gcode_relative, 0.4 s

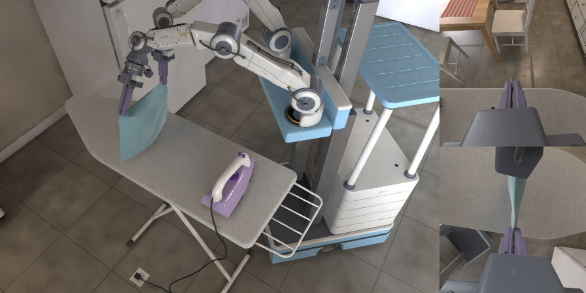R 759 -80 1125, 15 16 -98, 76 -65 1, 2. L 913 100 1158, 43 51 -74, 76 -65 0, 2. Camera 731 1100 2035, -10 -66 -75, -98 19 -3

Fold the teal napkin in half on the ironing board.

T1 G91 G1 X0.9 Y-0.5 Z4.9 A0.0 B0.0 C0.0 S1.6
T2 G91 G1 X0.8 Y-0.6 Z4.9 A0.0 B0.0 C0.0 S0.0
